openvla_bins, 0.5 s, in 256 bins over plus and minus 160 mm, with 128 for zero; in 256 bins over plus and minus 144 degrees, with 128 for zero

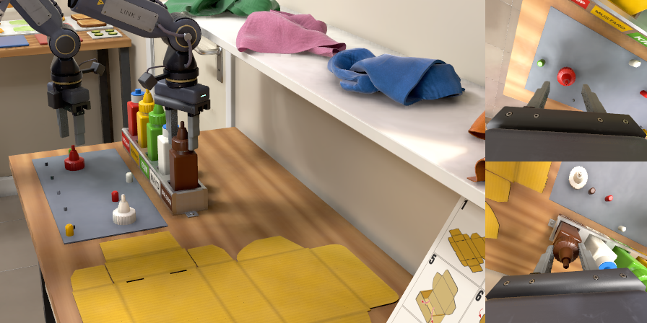R -121 -43 1525, 0 93 37, -78 -24 57, 44. L -396 -60 1733, 0 93 38, 67 28 -68, 60. Base. Camera 678, 0 -93 -37

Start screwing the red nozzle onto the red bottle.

128 128 128 128 128 128 81 128 128 128 128 128 128 138 128 128 128
